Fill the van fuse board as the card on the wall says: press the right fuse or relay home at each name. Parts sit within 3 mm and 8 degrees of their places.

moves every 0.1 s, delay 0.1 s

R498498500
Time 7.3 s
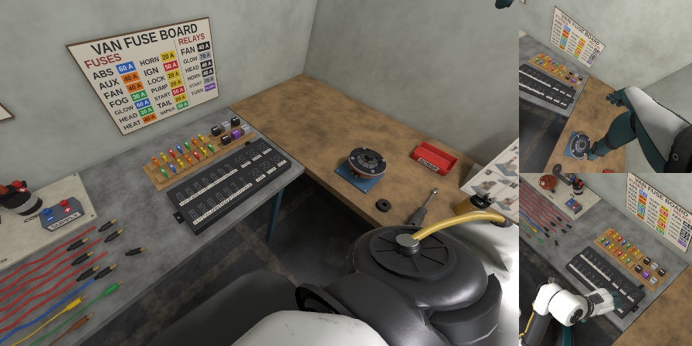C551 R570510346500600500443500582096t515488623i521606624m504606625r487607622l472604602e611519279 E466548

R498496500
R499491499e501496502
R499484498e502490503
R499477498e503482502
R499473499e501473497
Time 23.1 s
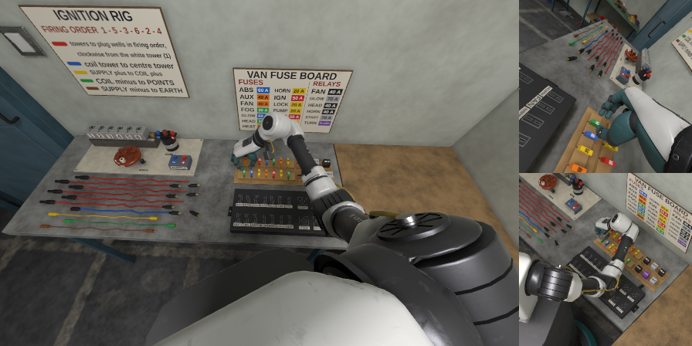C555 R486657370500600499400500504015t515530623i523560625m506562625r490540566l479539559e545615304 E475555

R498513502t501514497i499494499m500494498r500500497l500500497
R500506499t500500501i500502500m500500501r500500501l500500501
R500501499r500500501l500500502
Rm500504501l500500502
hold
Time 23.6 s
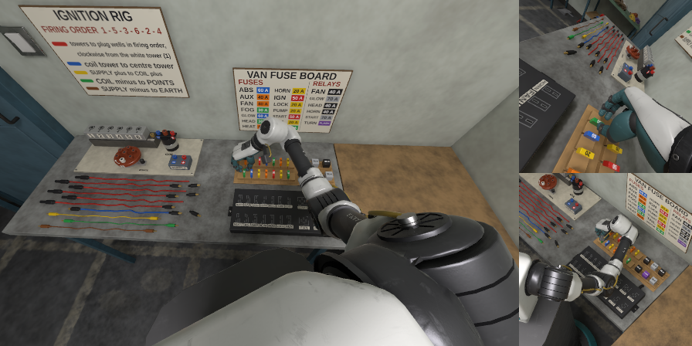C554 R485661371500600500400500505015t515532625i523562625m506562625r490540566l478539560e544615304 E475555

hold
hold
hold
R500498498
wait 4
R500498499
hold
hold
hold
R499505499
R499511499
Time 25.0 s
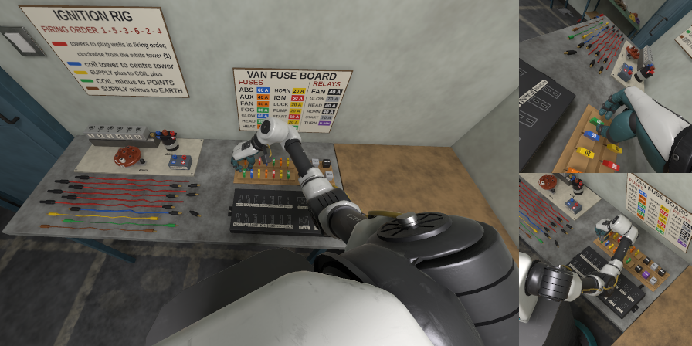C554 R485662371500600500400500505015t515532625i523562625m506562625r490540566l478539560e544615304 E475555

R499513499
R499510500
R499505500
hold
hold
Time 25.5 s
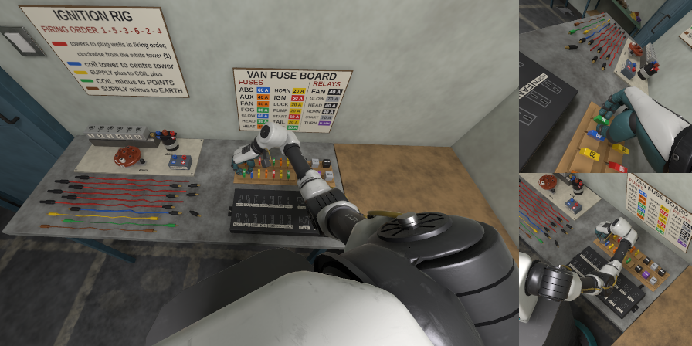C554 R485667371500600500400500505015t515532625i523562625m506562625r490540566l478539560e543615304 E475555

hold
Rt500506499i500496500m500496500
Rt500506499
Rt500505500i500496500m500496500
Rt500503500i500496500m500496500
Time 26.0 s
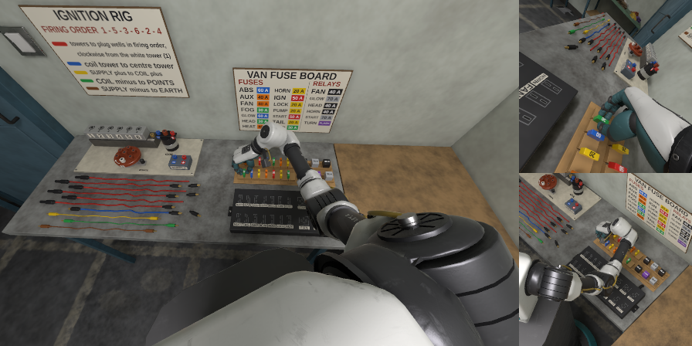C554 R485666371500600500400500505007t515536624i524559625m506559625r490540566l478539560e543615304 E475555

Rt500498500i500499500m500498500
R500499498t500506498i499497499m500498499
Rt501515495i499495498m500495497r500500497l501500497
Rt502521492i499492497m500493496
R499494499t502518493m499492496r500500497
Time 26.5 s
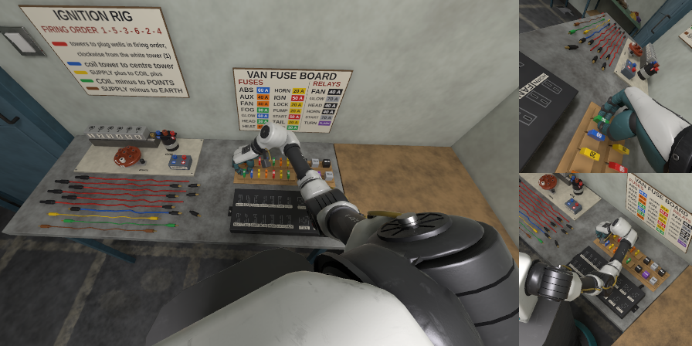C554 R485667371500600500400500505004t515538624i524557625m507557625r490540564l479539557e543616304 E475555

R499485499t502518493i498491496m499491496r500500497l501500498
R501473495l500500498
R505463487r500500497l500500498
R510466474r500500497l500500498
R516479458500500501500
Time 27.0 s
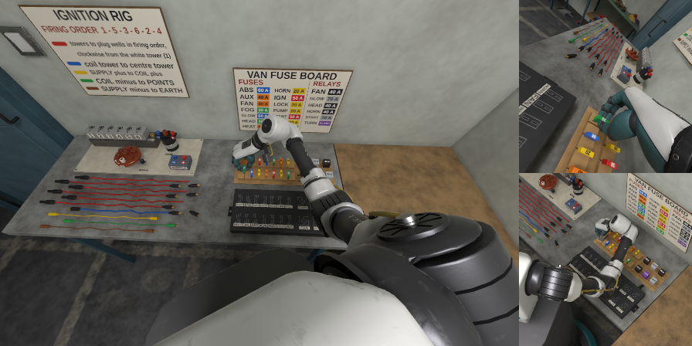C555 R487654366500600500400500505004t515538624i523557625m506557625r490540560l479540554e549617301 E475555

R520492448r500501498l500501498
R521498446499500502500
R518503454499500502500
R514511465499500502500r499501499l500501499
R508514478
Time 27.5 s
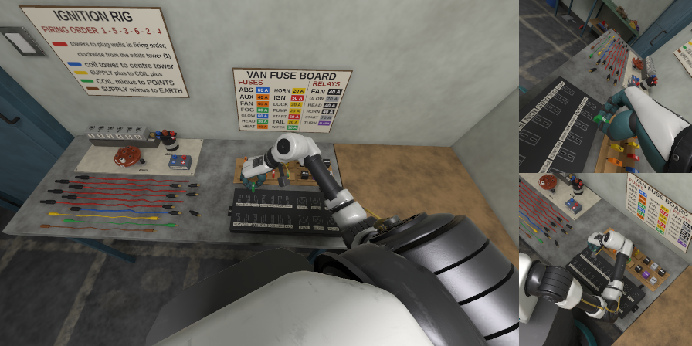C554 R496654343497600500400497505004t515538624i523557625m506557625r490541557l478541552e567621284 E475555

R502514491
R499509498r500501499l500501499
R499505500
hold
hold
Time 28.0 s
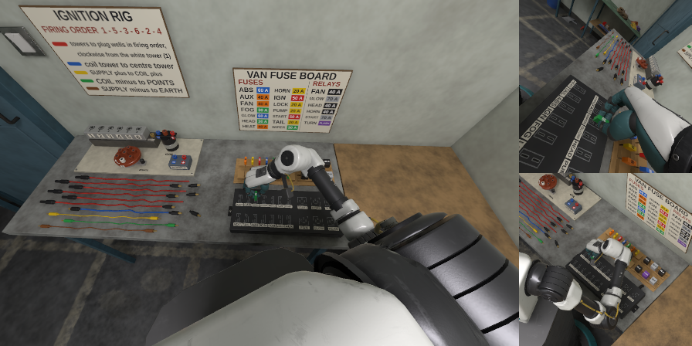C554 R497659341496600500400496505004t515538624i523557625m506557625r490542556l478542551e568621281 E475555

hold
hold
hold
R498499500
hold
R499499500
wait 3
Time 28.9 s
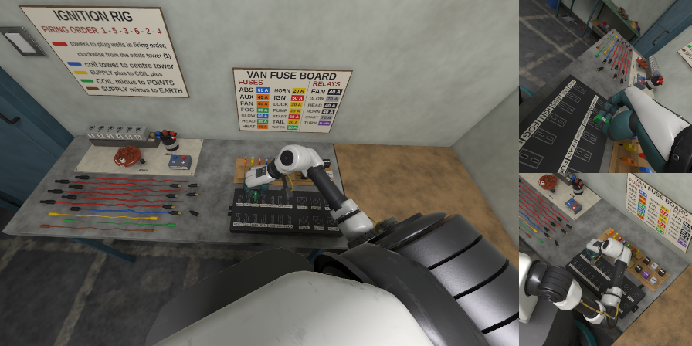C554 R497659341496600500400496505004t515538624i523557625m506557625r490542556l478542551e568621281 E475555

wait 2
R499500500500499499500
R499501500500497498500
R499502500
R499503499
R499504499
R499505499
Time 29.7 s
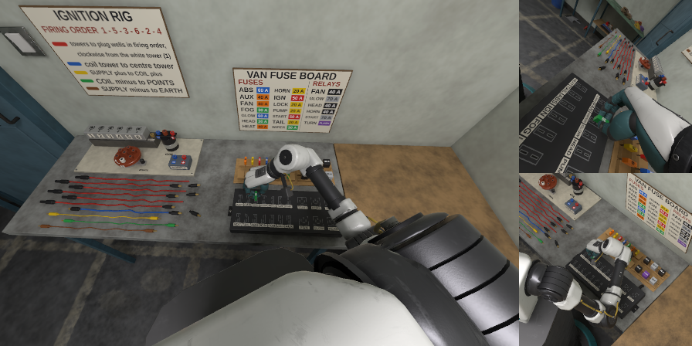C554 R497660341498600499400498502004t515538624i523557625m506557625r490542556l478542551e566622281 E475555

R500506499
R500506499
hold
hold
hold
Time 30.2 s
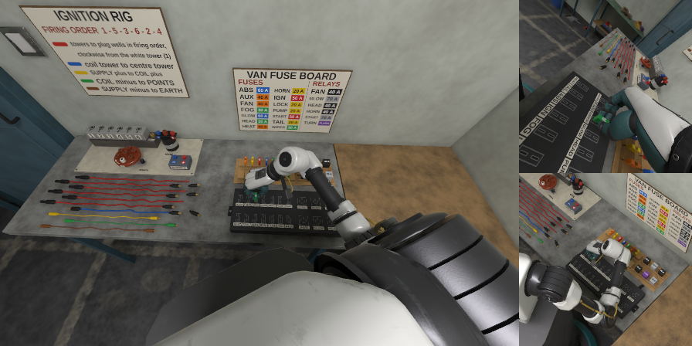C554 R497662341498600500400498502004t515538624i523557625m506557625r490542556l478542551e566622281 E475555

R499501500t501509497i499495499m500495498
R499499499t499500500i500499500m500499500
Rt500498500i500502500m500502500
Rt500497500i500503500m500503500
hold
R499497500
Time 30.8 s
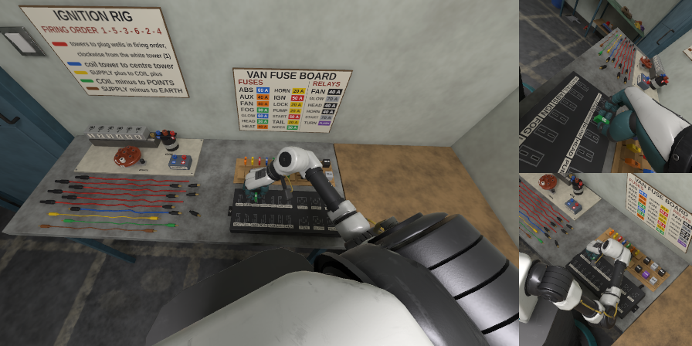C554 R497662341498600499400498502010t515535624i523560625m506560625r490542556l478542551e566622281 E475555

R499490500500501499500t500498500m500501500r500500503l501498502
R500483500i500501500m500501500r500499504l500499502
R505485499501502499500t500498500m500501500r500497505l500499504
R510491498501502498500m500501500r500499506l500499503
R509498498l501498504
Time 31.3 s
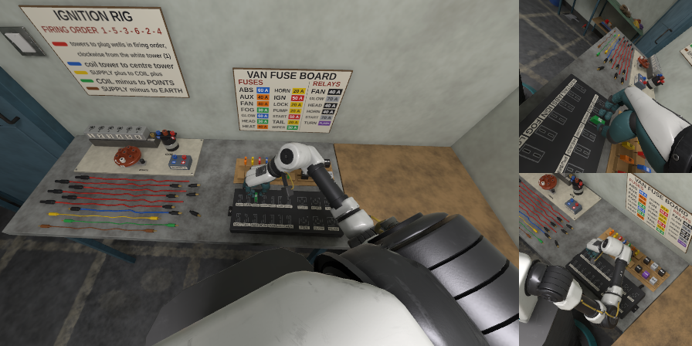C554 R500657341500600500400500505014t515532624i523561625m506561625r490540562l478540555e570620282 E475555

R505503498r500501503l501499503
R501506499r500500502l501499504
R499507500l500500502
R499508500
R500511500i501502501
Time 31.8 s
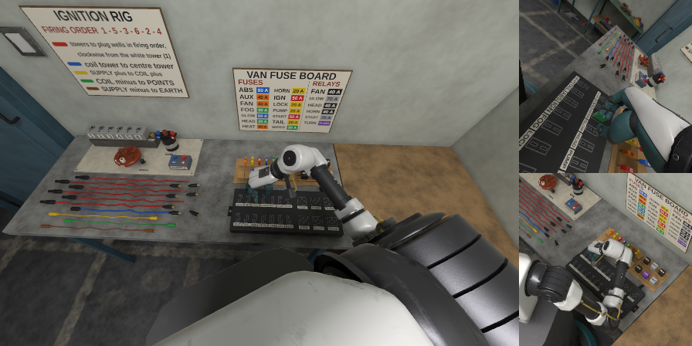C554 R501659341499600501400499505012t515532624i523559624m506560624r490540566l478539559e570620281 E475555

R501514501i501504501m500502501
R502516501i501505502m500503502
Ri501506502m500503502
Ri501507503
Ri501508503m500505502
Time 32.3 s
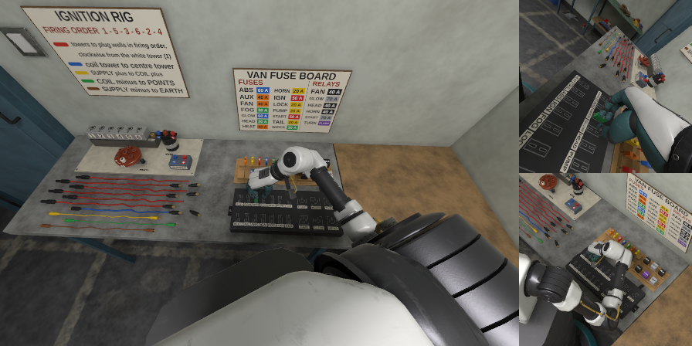C554 R500661342498600501400498505012t515532624i523558624m506560624r490540566l478539559e570621282 E475555

Ri502509503m500505503
Ri502510503m501506503
R501505500i502511503
R499492500i502512503m501506503
R495485509i501511503m500505503
R490485525i500501501m500501501
R488492538i499494499m500497499
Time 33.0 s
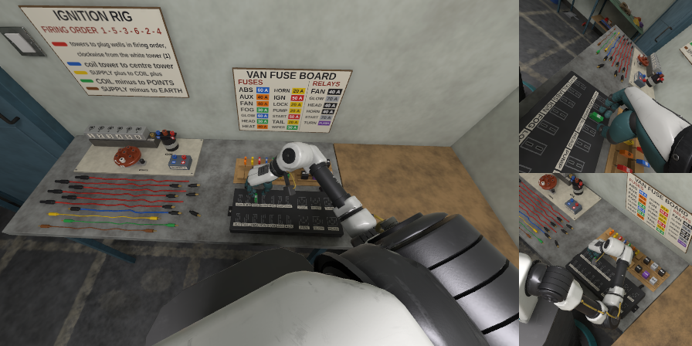C554 R499657345500600500400500505020t515532624i525569627m507566627r490540566l478539559e567620285 E475555

R487498545i499493498m500497498
R487501545500499500500
R488501542m500499499
R490503535
R493508524
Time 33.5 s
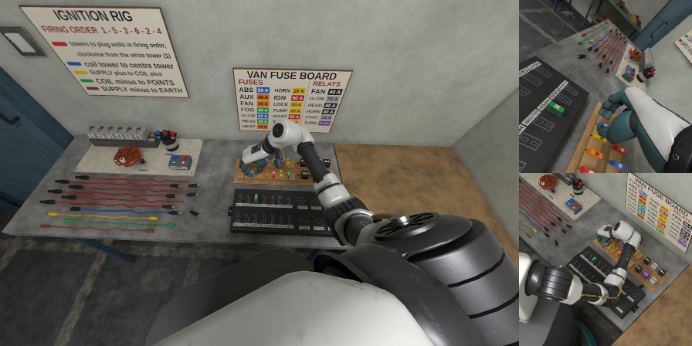C555 R494658367500600499400500504015t515532624i524562625m507562625r490540566l478539559e553616301 E475555

R496511514
R498510505
R499506500
hold
hold
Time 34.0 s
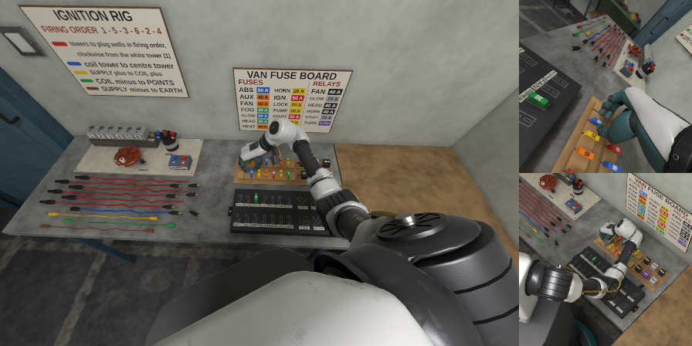C554 R492662371500600500400500504015t515532624i524562625m507562625r490540566l478539559e549615304 E475555

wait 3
R500498498
hold
R500498498
hold
hold
R500504499
R500509499
R499510499
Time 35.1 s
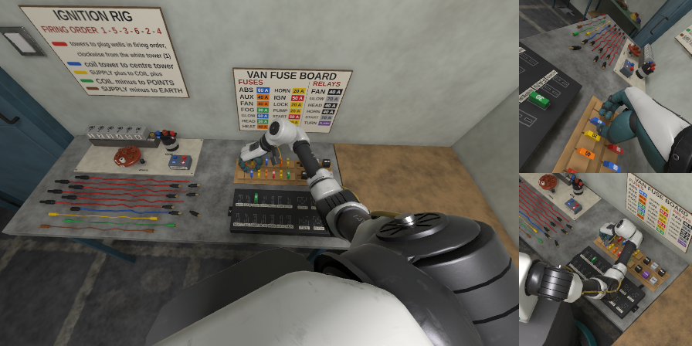C554 R493664371500600500400500504015t515532624i524562625m507562625r490540566l478539559e549615303 E475555

R499507499
hold
R500500498
hold
hold
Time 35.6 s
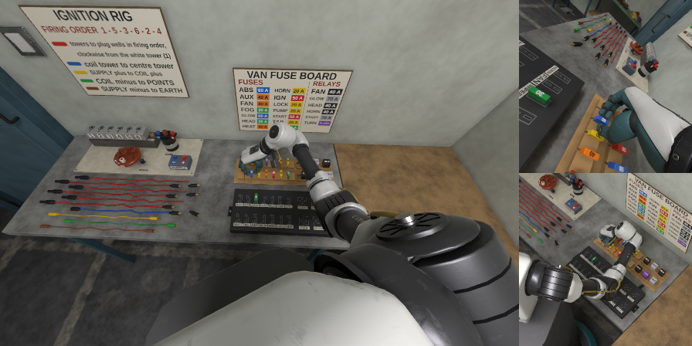C554 R493667371500600500400500504015t515532624i524562625m507562625r490540566l478539559e549616303 E475555

hold
hold
Rt500503500i500495500m500495500
hold
Rt500503500i500495500m500495500
